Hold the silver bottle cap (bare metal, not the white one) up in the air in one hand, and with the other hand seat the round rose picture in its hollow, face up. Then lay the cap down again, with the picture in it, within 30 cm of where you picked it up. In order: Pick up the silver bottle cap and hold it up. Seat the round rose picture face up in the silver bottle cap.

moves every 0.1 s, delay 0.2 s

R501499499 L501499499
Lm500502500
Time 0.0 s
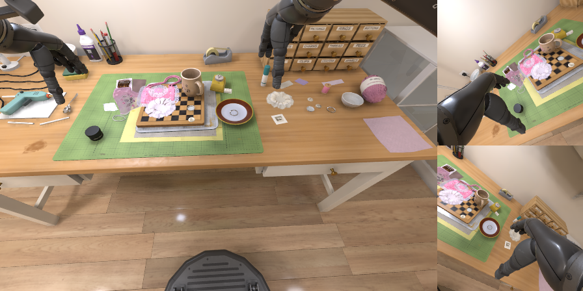C553 R527550339500600500495500600096t515488623i521606624m504606625r487607622l472604602e600529295 L413563343500600500506500400096t515512623i521394624m504394625r487393622l472396602e375559267

Li498500500m500519499r500511501l500502501
Li496500500m500544485r500542494l502524507
Li495500500m501555462r502563467l506554496
Lm502540457r503550448l507560468
Li498500500m502517470l505537455
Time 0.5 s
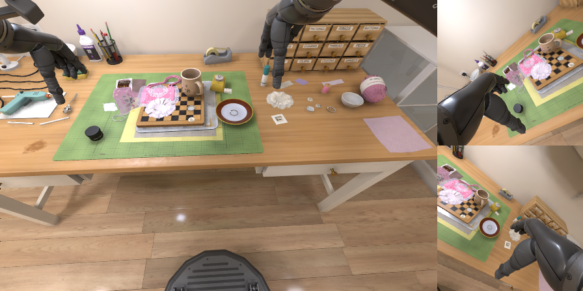C553 R527550339500600500495500600096t515488623i521606624m504606625r487607622l472604602e600529295 L413563343500600500506500400080t515512623i517394624m504440608r488439613l474424609e375559267

Ll501510465
Lm500501494l500500486
Lm500500495r500499495l500499494
Rm500498500
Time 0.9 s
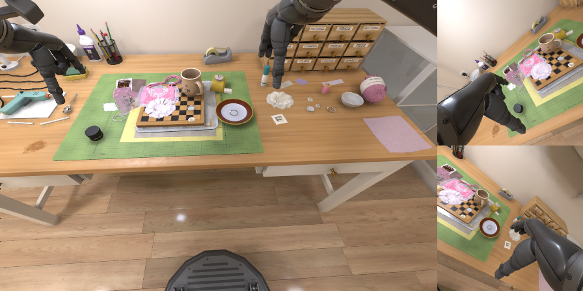C553 R527550339500600500495500600096t515488623i521606624m504606625r487607622l472604602e600529295 L413563343500600500506500400072t515512623i515395624m506457578r490461570l478461563e375559267

Ri498500500m500481499r500489501l500498501
Ri496500500m500456485r500458494l502476507
Ri495500500m502445462r502437467l506446496
Rm502460457r503450448l507440468
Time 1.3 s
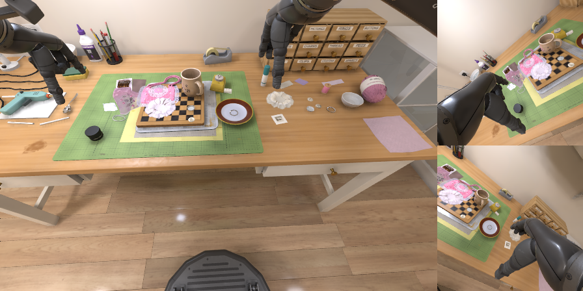C553 R527550339500600500495500600091t515488623i519605624m504583622r487589622l472597606e600529295 L413563343500600500506500400072t515512623i515394624m506457574r490460566l479461560e375559267

Ri498500500m502483470l505463455
Rl501490465
Rm500499494l500500486
Ri500499500m500500495r500501495l500501494
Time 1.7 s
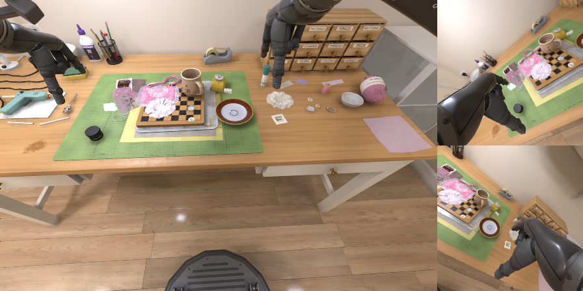C553 R527550339500600500495500600071t515488623i515605624m506543579r490539571l479538566e600529295 L413563343500600500506500400072t515512623i515394624m506457574r490460566l479461560e375559267

R500501500t500506501i500494501 L503500501t500494502i500505502
R499503501500500501500t500511501i500489501 L507504504501499499500t500489502i500511502
R498507504t500512501i500486498 L514510509501498497500t500489501i500511501
R497511506500501502500t500511499i500486492 L521516514501497495500t500490499i500512496
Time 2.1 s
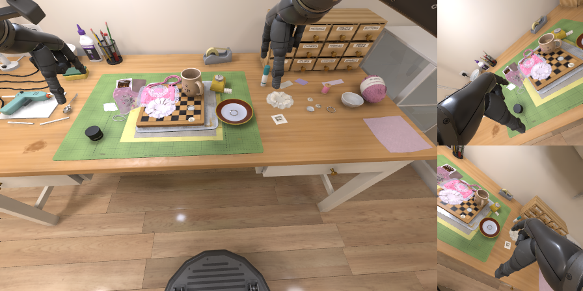C553 R526551340500600500495500600062t515494624i515598625m506543574r490540566l479539560e600529296 L414564344501600500506500400063t515507625i515400625m506457574r490460566l479461560e375559268

R495517509500501503500t500511493i500486485 L528521520501496493500t500492496i500510491
R493522511500501504500t500513485i500489486 L532525523502494492500t500490490i500512484
R491525514501501504500t501510484i501490491 L535528525502494491500t501488483i501511486
R490527515501501504500t501509489i501497497 L535528525503494491500t500490486i500504492
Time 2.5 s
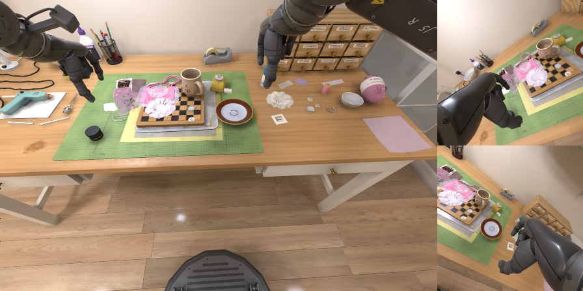C553 R524558344496600500496500600035t516510617i516578611m506543574r490540566l479539560e599534297 L425573352510599502512501401041t516493621i515418616m506457574r490460566l479461560e380565273

R490529515500502505500t500504495i500497499 L535528525503494491500t500496492i501503497
R490530515500502505500t500503499 L535528525502494491500t500497497
R490529516500502505500 L535528525502494491500t500498500i501504499
R489530516501501504500t500505499i501495498m500500498r500500498l500500498 L536529526503494491500t500494499i501507498m500500497r500500497l500500498
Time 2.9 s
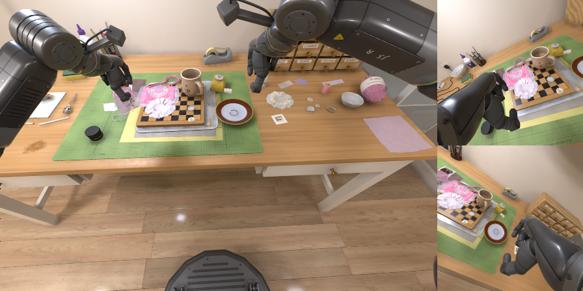C553 R519570350490599500498500600025t516518607i516573608m506543574r490540566l479539560e598541299 L439585363522597506520501402028t516484607i517424607m506457574r490460566l479461560e389573280

R490529516501501504500t500501500i500499500m501500500r500500499l501500500 L535529525503494492500t500498500i500501500m500499500r500500499l501500500e525517513
R490529516501501505500t500504499i500496499m500500499r500500499l500500499 L535527525503495492500t500501500i499498501m500500501r500500501
R490529516500502505500t501500500i499502501m500500501r500500501l500500501 L535527525503495491500t500502500l500500501
R489529516500502505500 L535529525502494491500
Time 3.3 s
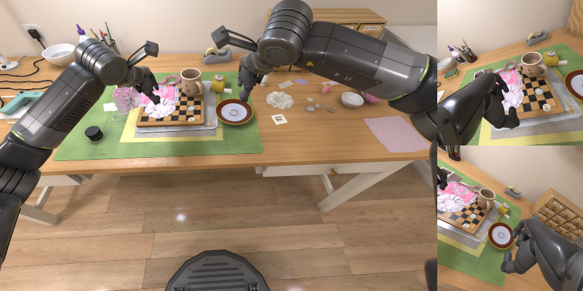C553 R514582357484599500500500600021t516521606i517570607m507543573r490540565l479539559e595548302 L454597374533594511528501404024t516480607i517427607m506456574r490460565l479461559e399580286

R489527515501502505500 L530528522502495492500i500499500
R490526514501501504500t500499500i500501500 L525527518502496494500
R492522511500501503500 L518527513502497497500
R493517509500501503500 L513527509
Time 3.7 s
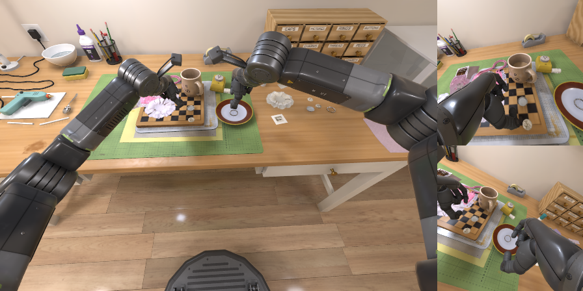C553 R510594364477597501502500600021t517521606i517572608m506543574r490540566l479539560e591555303 L468609384543589516535500406026t516481606i516425607m506457574r490460566l479461560e411587290

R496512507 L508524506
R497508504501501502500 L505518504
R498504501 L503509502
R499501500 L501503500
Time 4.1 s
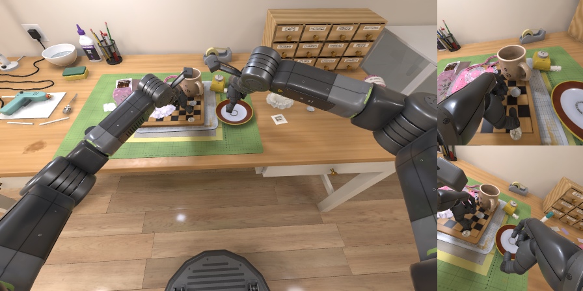C553 R507601368474597501503500600022t517521606i517572607m506543574r490540566l479539560e589559304 L472620387543588517536500407026t516481606i516425607m506457574r490460566l479461560e417591290

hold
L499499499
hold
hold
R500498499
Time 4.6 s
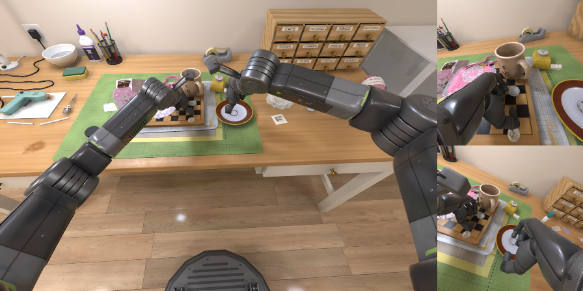C553 R507601368474597501503500600022t517521606i517572607m506543574r490540566l479539560e589559304 L472621388543588517536501407026t516481606i516425607m506457574r490460566l479461560e417591290

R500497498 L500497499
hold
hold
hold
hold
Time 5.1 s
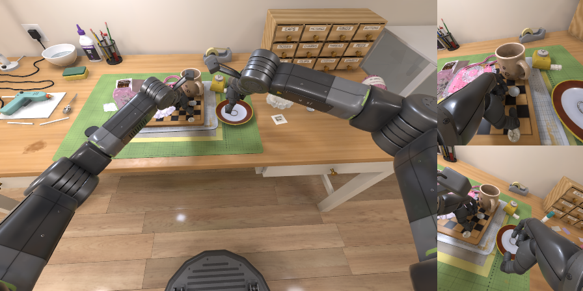C553 R507601368474597501503500600022t517521606i517572607m506543574r490540566l479539560e589559304 L472620388543588517536500407026t516481606i516425607m506457574r490460566l479461560e417591290

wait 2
R501499499 L500498499500498500500
R503499499 L500498499500495500500e501498502
R505499499 L501498499500491499500
R507498499 L501497500500488499500
R509498500 L501496501500486500500
R510498500 L501496501500484500500
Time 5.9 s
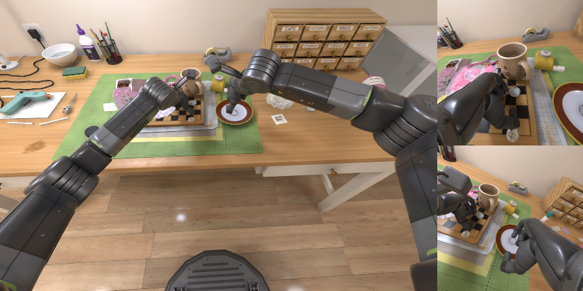C553 R508601368474597501503500600022t517521606i517572607m506543574r490540566l479539560e590559303 L472620388542588521544500410026t516481606i516425607m506457574r490460566l479461560e419591291

R512499499 L501497500500484500500
R514499499 L502498500500484500500
R515499500 L501497501500484500500
R514499500 L502497501500485500500
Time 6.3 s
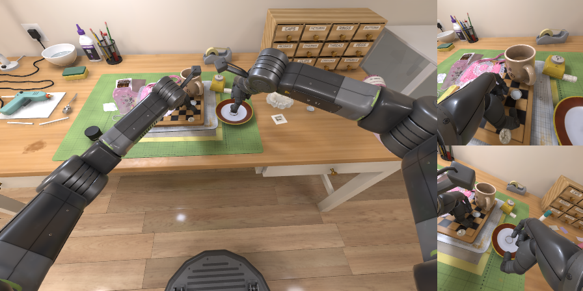C553 R513601368474597501503500600022t517521606i517572607m506543574r490540566l479539560e594559301 L472619389537588530563500422026t516481606i516425607m506457574r490460566l479461560e424592292

R514499500 L501498503500486500500
R512499500 L501500505500488500500
R509499500 L501502508500490500500
R506499499 L502504510500491501500
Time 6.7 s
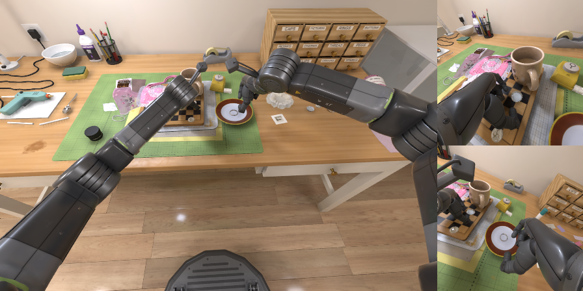C553 R519601368474596501503500600022t517521606i517572607m506543574r490540566l479539560e598559299 L473619390530588537578500437026t516481606i516425607m506457574r490460566l479461560e432591294

R504498499 L501503509500492501500
R503498499 L501501506500494500500
hold
L500499500
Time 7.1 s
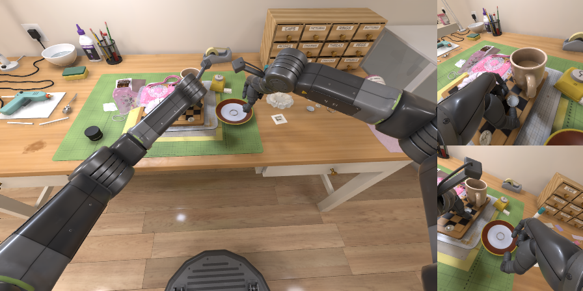C553 R521600369474596501504500600022t517521606i517572607m506543574r490540566l479539560e599559298 L473620395525588540585500447026t516481606i516425607m506457574r490460566l479461560e438588297

hold
R499499499
L499499499
hold
R499499499
L498500499
hold
R499499499
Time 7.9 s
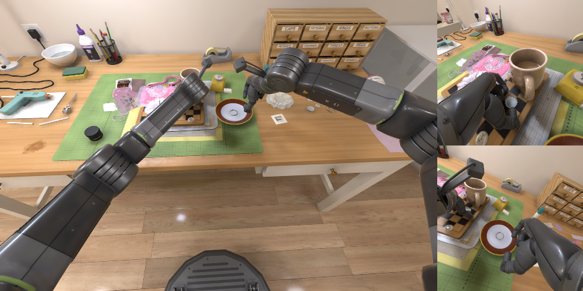C553 R521600369474596501504500600022t517521606i517572607m506543574r490540566l479539560e599559298 L473620396524588540586500448026t516481606i516425607m506457574r490460566l479461560e438588297

hold
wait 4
L500499499
L501501499500499500500
L501503498
